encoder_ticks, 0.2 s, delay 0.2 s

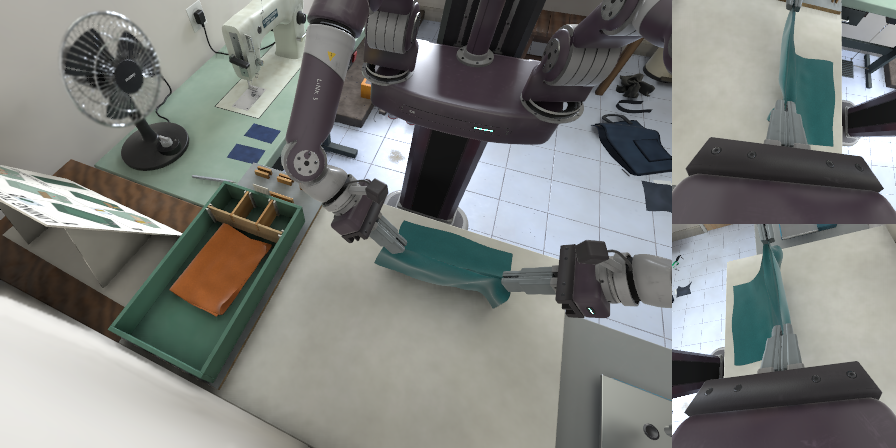R joints 0 28 37 70 -122 -61 -127, 512 -20 137, 1 74 -67, 100 -1 0, 3. L joints 18 31 35 64 -135 -73 -132, 507 179 136, 0 -71 -70, -100 2 -1, 3. Torso joints 695. Base. Camera 814 15 657, -49 -25 -84, -39 92 -4
2044,2364,2467,2849,661,1353,606,3,2258,2406,2449,2776,508,1212,542,3,695,0,0,2048

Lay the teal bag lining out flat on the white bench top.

2045,2411,2462,2813,663,1356,600,6,2253,2457,2439,2737,511,1218,543,5,695,0,0,2048
